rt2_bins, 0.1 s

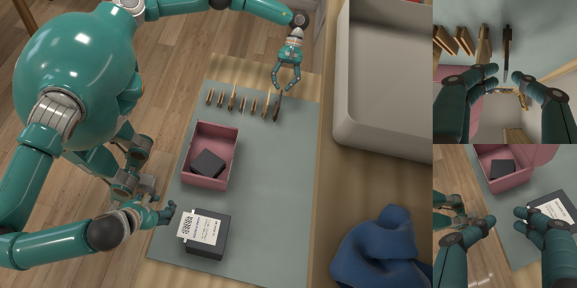R 374 -349 986, 23 64 -73, 94 -34 0, 24, tips 0 -21 145, 12 20 147, -12 20 147. L 648 232 912, 0 -70 -72, 100 1 0, 18, tips 0 18 145, 12 -17 146, -12 -17 146. Base. Camera 538 -650 1828, -7 53 -85, 97 23 7

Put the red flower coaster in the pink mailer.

0 128 128 128 128 128 128 206 128 128 128 128 128 128 128 128 128 128 124 123 128 128 128 219 128 128 128 128 128 128 128 128 128 128 128 128
